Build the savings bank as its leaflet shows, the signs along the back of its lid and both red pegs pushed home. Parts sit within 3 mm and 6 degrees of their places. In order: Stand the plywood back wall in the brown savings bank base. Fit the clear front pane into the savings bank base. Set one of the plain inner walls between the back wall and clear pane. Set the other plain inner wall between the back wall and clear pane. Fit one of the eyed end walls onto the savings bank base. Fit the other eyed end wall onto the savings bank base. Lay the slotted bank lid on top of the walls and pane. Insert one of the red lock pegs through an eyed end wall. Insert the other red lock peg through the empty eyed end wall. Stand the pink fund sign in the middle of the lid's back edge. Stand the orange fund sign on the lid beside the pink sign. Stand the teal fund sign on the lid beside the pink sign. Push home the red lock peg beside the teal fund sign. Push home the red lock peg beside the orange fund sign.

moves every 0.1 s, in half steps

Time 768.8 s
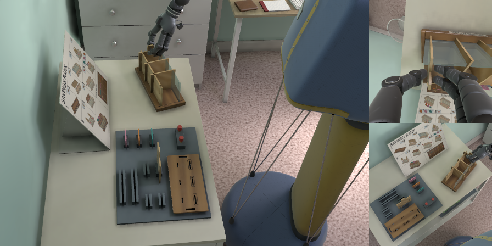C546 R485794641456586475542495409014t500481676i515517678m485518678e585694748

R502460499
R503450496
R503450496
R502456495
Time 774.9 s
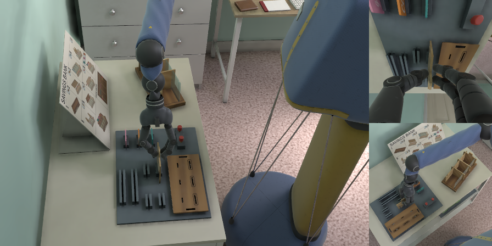C546 R498797499510593465599495514007t500484676i515514678m485514678e501698635

Rt500504500m500495500
Ri500495500m500495500
Rt500499500i500499500m500499500
Rt500510495i500492496m500492496
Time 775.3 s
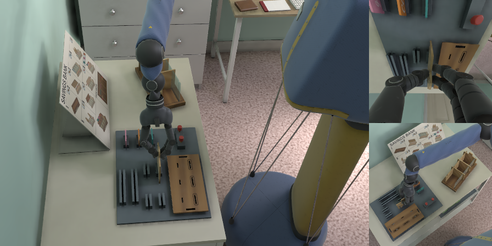C546 R498797499510593465599495514002t500486677i515511679m485511679e501697635

Rt500522489i500484492m500483492
Rt500530483i500478488m500477488
Ri500479489
Ri500478489
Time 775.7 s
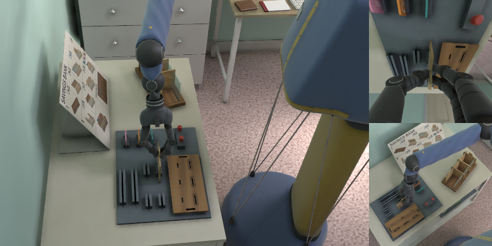C546 R498797499510593465599495514000t500488675i515509677m485509678e501698635

hold
hold
R501480497
R502464499
R503464501500502500500
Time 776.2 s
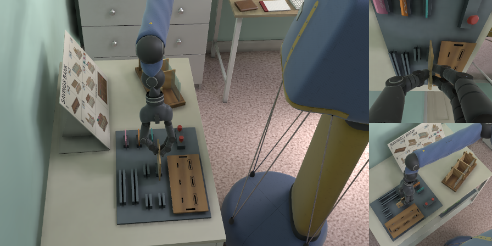C546 R498793500510593465599495513000t500488675i515509677m485509678e501695635

R503474505498506501500e500484516
R504476519498512501500e503492535
R504474532498520501500e507500549
R509470545497528502500e511502569
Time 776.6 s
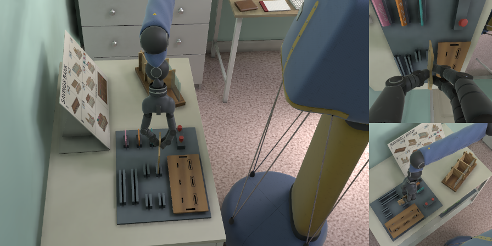C546 R499788505504593463600496502000t500488675i515509677m485509678e502693642

R508464555494534501500e516498581
R509462564494536501500
R510462570496536500500
R509460573496536500500
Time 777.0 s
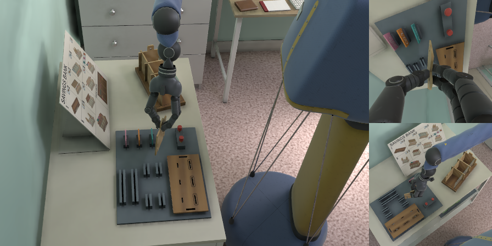C546 R500779520493591459597496475000t500488675i515509677m485509678e506692660

R507458578496536500500
R509460582496534500500
R509460585496534497500e536482588
R508464587498534497500e536472585
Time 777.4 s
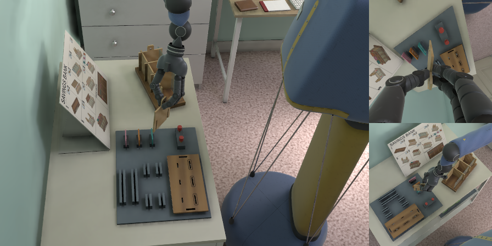C546 R501771539482589459587494450000t500488675i515509677m485509678e512689679

R510468586498534497500
R511472588501534497500
R510474591503536496500
R511480588504536495500
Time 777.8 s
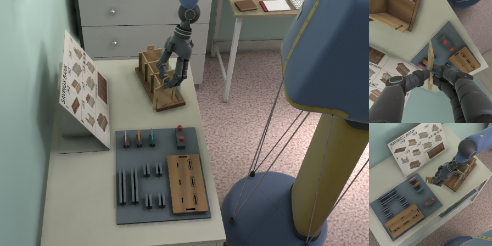C546 R503765559474589464570492429000t500488675i515509677m485509678e521683695

R510486586506534494500e533468555
R510492584506534494500e531454547
R510496579506536494500e527440535
R513502575509532495500e524448530
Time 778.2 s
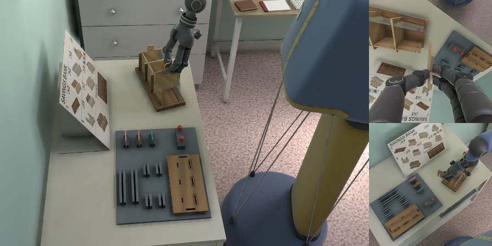C546 R505764578469591474549492413000t500489675i515509677m485509678e527673704

R510506568507524496500e526452526
R510510550505514497500e524458523
R507508533503506498500e520476519
R504500516503502498500
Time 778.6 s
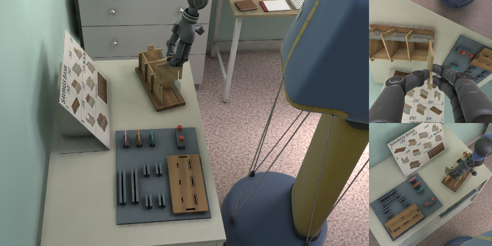C546 R507766588468593480541494409000t500489675i515509677m485509678e532665709

R504504507
Rt500527485m500477488
hold
hold
R503496498
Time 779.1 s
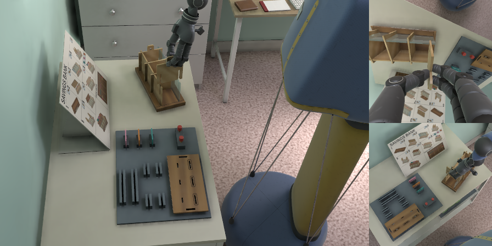C546 R507767589469593481540495409000t500488675i515509677m485509678e532665709

hold
hold
hold
R503506496498498501500
R504518495496496500500
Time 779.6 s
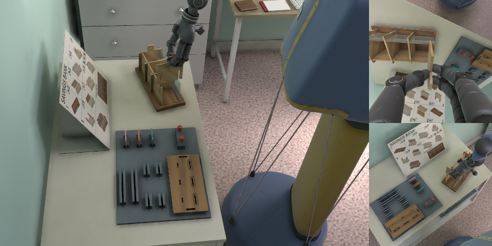C546 R507767589469593480541494409000t500488675i515509677m485509678e533665710

R505530497
R502536499
R501542497
R501542497
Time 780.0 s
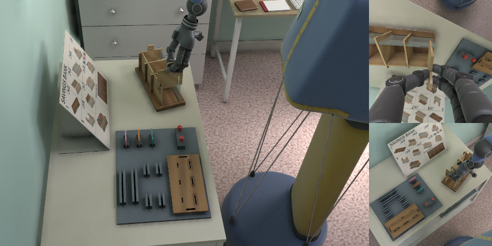C546 R507776588469593478542493410000t500488675i515509677m485509678e533673711

R503534498
R503524498498500501500e510518513
R503520498e511516512
R503520498
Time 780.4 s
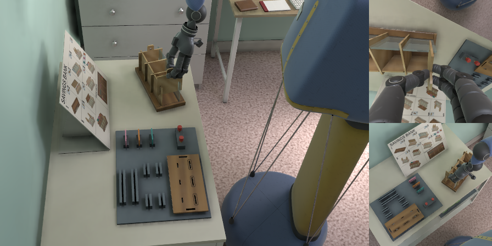C546 R507782589469593478542492410000t500488675i515509677m485509678e534678712

R501526497
R501534497
R503538498
R503534498
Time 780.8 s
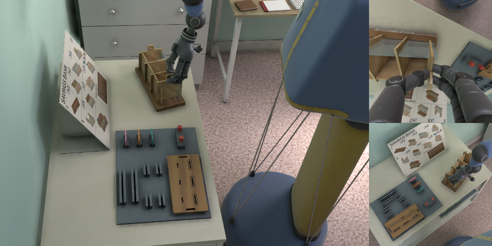C546 R507790589469593478542492410000t500488675i515509677m485509678e534684712

R503524496
R501514497
R501506497
R503502498
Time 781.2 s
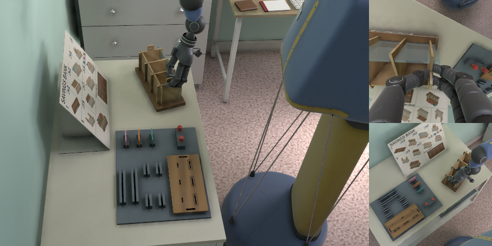C546 R507794589469593478542492410000t500488675i515509677m485509678e534688712

R503500498
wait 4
Rt500514493i500489495m500488494
Rt500499500i500499500m500499500
Rt500499500i500501500m500501500
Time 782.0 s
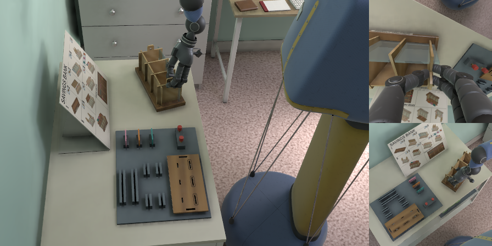C546 R507794589469592478542492410001t500487676i515510677m485510678e534688712

Rt500498500i500503500m500503500
R501500497t500497500i500504500m500504500
hold
Rt500497500
Ri500503500m500504500
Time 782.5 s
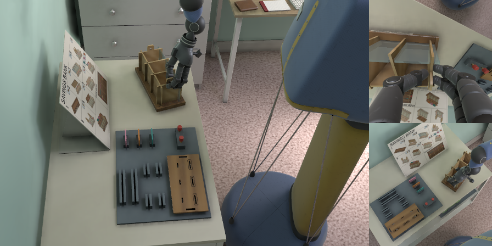C546 R507794589469592478542492410008t500483676i515514678m485514678e534688712

hold
Rt500499501i500503500
Rt500499501
hold
hold
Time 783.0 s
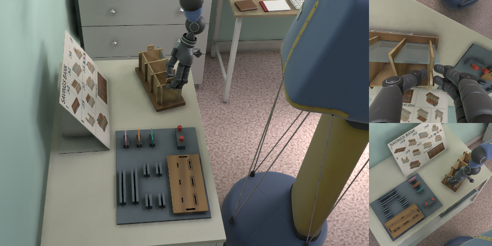C546 R507794588469592478542492410013t500482677i515517678m485517678e534688712

R503478498
R503460498
R501450497e504462503
R501450497t500495500i500504500m500505500e504458503
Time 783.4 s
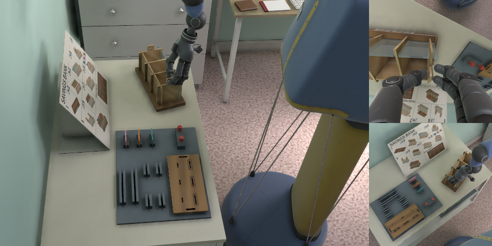C546 R507788589469592478542492410013t500481677i515517678m485517678e534683712

R502456495t500487500i500513500m500513500
R502464492t500479500i500521500m500521500
R501472481501494502500t500475500i500526500m500526500
R499474470501488502500t500473500i500528500m500528500
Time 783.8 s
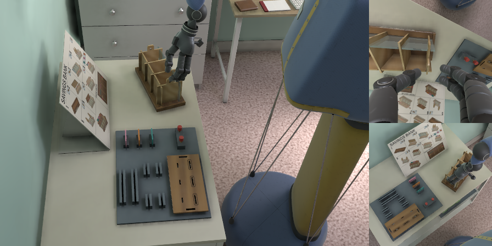C546 R507780587469592477544493410050t500462677i515535678m485535678e533677711

R499480457502484503500t500472500i500528500m500528500
R502484446500480504500t500472500i500529500m500528500
R503492441499478507500t500475500i500525500m500525500
R504496438499476507500i500517500e479508471
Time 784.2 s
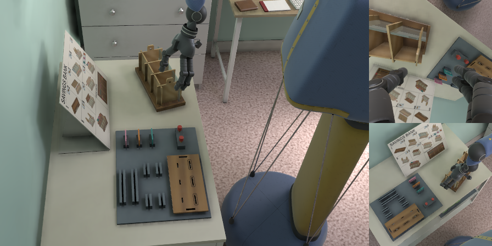C546 R507777576469591473556495417117t500429677i515569678m485569679e527676704

R507500434499478507500e473510465
R507502432499478507500t500497499e472516463
R510506432499478507500e475522459
R510510432499480507500e475522459
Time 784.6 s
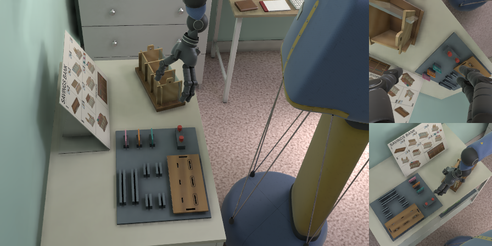C546 R508778562470590468570498428133t500421677i515577678m485577679e520678693

R511512430499480507500
R513512429501480506500
R516524431503482505500
R515518432503482505500
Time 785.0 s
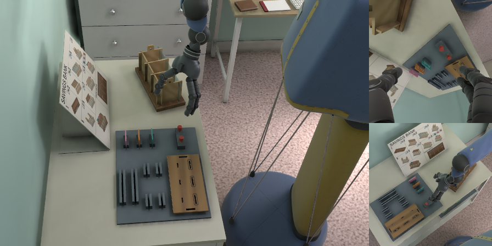C546 R510782547471589465579502439134t500421676i515577678m485577679e513683680

R515520432505480504500e473514440
R516522434505480502500
R516524434507482501500
R516524434507482501500
